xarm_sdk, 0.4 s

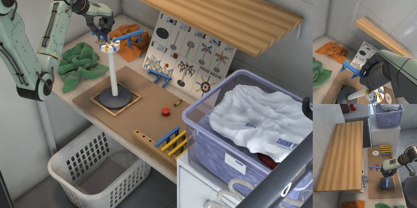R 465 331 327, 4 3 -100, 98 19 4, 6, tips 20 44 148, 31 69 150, 8 68 150, -13 52 67. Camera 22 -1264 1437, 28 68 -68, 91 -41 -3
arm.set_servo_cartesian([464.9, 331.5, 327.4, 177.5, -1.4, 101.2])
arm.set_gripper_position(43)
arm.move_thumb(19.6, 43.6, 147.9)
arm.move_index(30.8, 68.9, 149.7)
arm.move_middle(8.2, 68.1, 149.6)
arm.move_ring(-13.4, 51.6, 67.5)

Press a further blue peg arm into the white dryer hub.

arm.set_servo_cartesian([464.4, 331.3, 312.3, 177.5, -1.4, 101.7])
arm.set_gripper_position(0)
arm.move_thumb(23.5, 71.8, 136.5)
arm.move_index(28.0, 54.3, 143.7)
arm.move_middle(7.0, 53.5, 142.4)
arm.move_ring(-13.4, 50.8, 68.0)
